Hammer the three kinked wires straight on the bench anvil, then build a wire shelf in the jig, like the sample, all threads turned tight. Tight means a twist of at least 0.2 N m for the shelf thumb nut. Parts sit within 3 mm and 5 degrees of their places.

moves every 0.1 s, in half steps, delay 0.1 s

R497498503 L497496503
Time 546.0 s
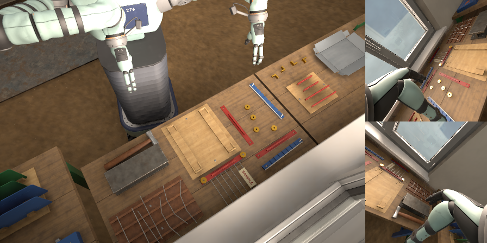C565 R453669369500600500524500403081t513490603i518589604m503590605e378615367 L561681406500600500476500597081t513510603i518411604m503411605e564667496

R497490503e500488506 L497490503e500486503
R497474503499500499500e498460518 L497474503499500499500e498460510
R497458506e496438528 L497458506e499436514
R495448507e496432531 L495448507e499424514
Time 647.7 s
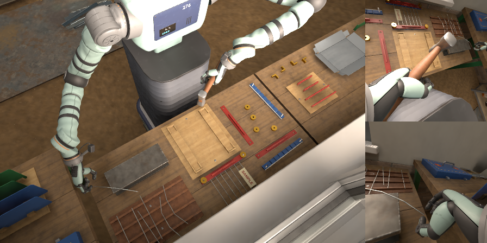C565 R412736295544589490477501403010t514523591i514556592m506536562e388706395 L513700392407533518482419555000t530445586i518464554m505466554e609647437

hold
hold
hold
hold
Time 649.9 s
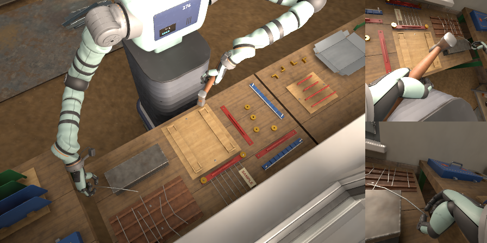C565 R414741292545589493486499401002t515529590i515550592m506536562e389706391 L513700392407533518482419555000t529445585i517464554m505466554e609647437

Rt500502500i501495500
Rt500502500i501495500
Rt500503500i500496500
Rt500504500 Lt500497499
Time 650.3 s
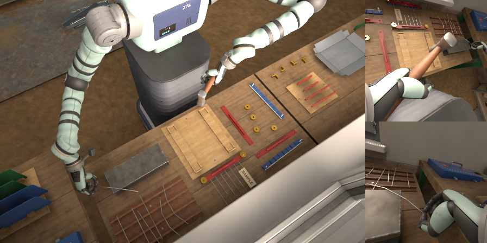C565 R414741292545589493486499401000t515532591i516544592m506536562e389706391 L513700392407533518482419555000t529445585i517464554m505466554e609647437

Rt500504500 L497494500i501495492
Rt501503498i501496497 L483488491
Rt502510493i503489492m500500498 L466482477499500501500t499497499
R499496501500498500500t503516488i504483486m500500497 L445474463500500503500
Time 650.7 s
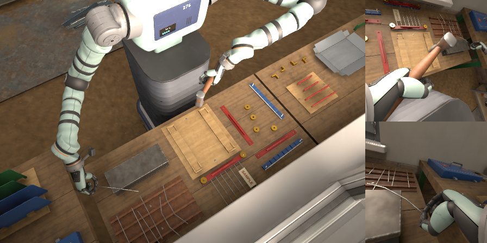C565 R414741292545589493486499401000t515533591i516543592m506536562e389706391 L510699389407532519483418555000t530445586i517464554m505466554e607647431

Rt503518487i505482485 L431466454500500506500
Rm500500497 L426462448501500507500
R500494503i504482485 L426462448501498507500
R500476503m500500497 L425460450500498506500
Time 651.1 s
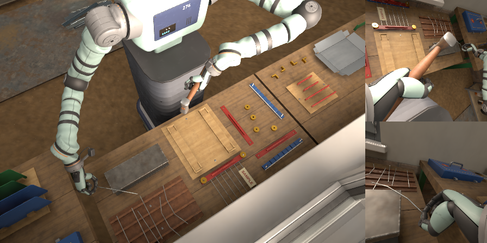C565 R413740292545589494487500401000t515533591i516543592m506537558e389706391 L493692378406527520487416553000t530445586i517464554m505466554e597646414

R501456504 L425460450500498506500t499497498m500499499
R505446506500498500500 L425462447500498506500
R510446508500494500500m500500497 L426462448500500506500
R522464518499482499500 L426462448501500507500
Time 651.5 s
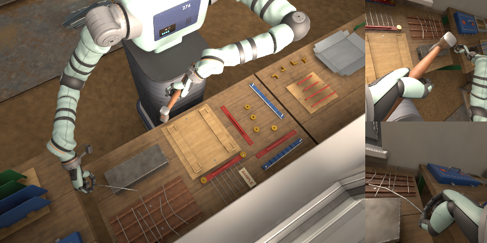C565 R414731293545589495489499401000t515533591i516543592m506537555e384702390 L476684366405523521490415551000t530445586i517464554m505466554e582644399

R534484529499470499500 L425462447500498508500
R541494536499464499500e494496503 L425460447498498507500
R542496537497462500500m500501499 L426460448500498506500t499497498
R544496536500462500500 L427462450500498506500
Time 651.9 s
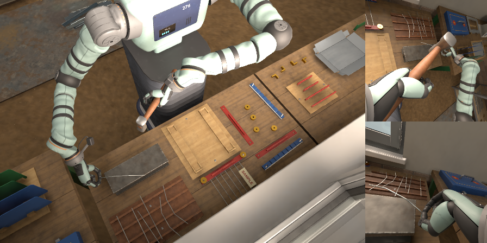C565 R421729299545589504511498401000t515533591i516543592m506537553e383701391 L461677355404518522494413549000t530445586i517464554m505466554e570644392

R544496536500462500500 L433464453500496506500
R542498535500464500500 L448472464500496506500
R538502533499468499500 L464478476498498504500m499500498
R526514522499480499500 L484486488
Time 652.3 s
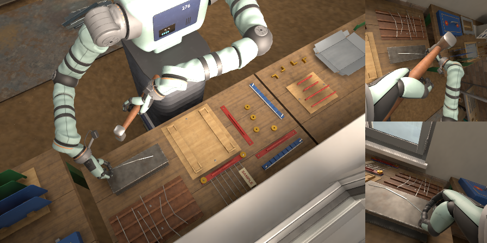C565 R431730307542589516540498408000t515533591i516543592m506538553e381699390 L447671345403514521498412547000t529445586i518464554m504466554e552644386

R512528511500490500500
R504518504e516514499
R501504504
Lm501500499
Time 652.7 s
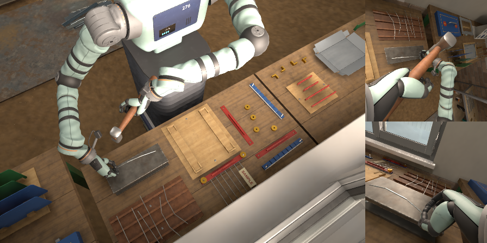C565 R433734308541589518544498410000t515533591i516543592m506538553e383701391 L446670345403514521498412548000t529445586i517464554m504466554e552643386

hold
hold
R500498503494500497500
R500502503489500494500
R500506503490500495500
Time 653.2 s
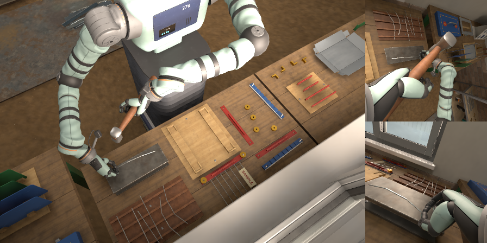C565 R433735308543589516544495410000t515533591i516543592m506538553e384702392 L446671344403514521498412548000t529445586i518464554m505466554e552643386

R500508503493500495500 Lt499497497
R501504504496500498500
Lt499497498
hold
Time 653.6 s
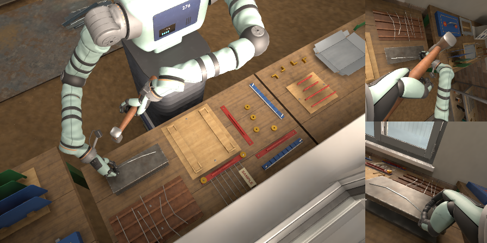C565 R433736308545589512544490411000t515533591i516543592m506538553e386705394 L446670345403514521498412548000t529445585i518464554m505466554e552643386

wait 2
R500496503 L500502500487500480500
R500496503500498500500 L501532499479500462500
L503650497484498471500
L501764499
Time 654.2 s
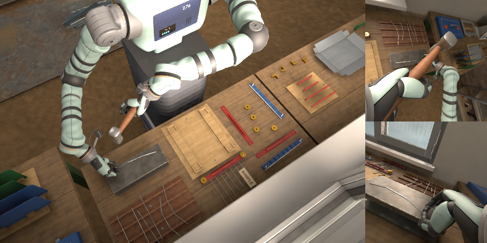C565 R433736308545589512545490411000t515533591i516543592m506538553e386704394 L446674344406529519486417554000t529445585i518464554m505466554e549638385

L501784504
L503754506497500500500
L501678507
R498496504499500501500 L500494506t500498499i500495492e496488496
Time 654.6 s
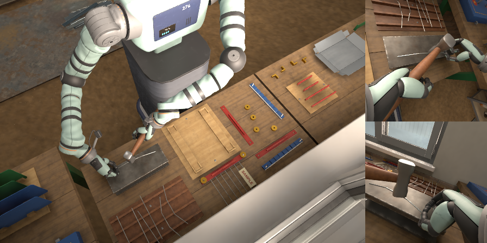C565 R433736308545589512545490411000t515533591i516543592m506538553e386704394 L447737343407532520483419556000t529445585i517465554m505466554e536680395

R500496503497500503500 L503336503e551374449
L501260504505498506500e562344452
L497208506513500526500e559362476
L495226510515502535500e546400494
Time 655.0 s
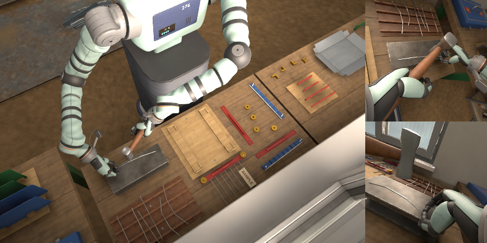C565 R433736308544589511545489411000t515533591i516543592m506538553e386704394 L446701343406529518485417553000t530445585i517465554m505466554e548650386

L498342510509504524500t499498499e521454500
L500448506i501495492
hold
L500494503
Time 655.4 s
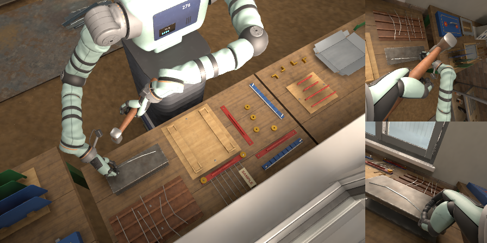C565 R433736309544589511545489411000t515533591i516543592m506538553e386704394 L446673344403515520497413548000t530445585i517465554m505466554e551644386

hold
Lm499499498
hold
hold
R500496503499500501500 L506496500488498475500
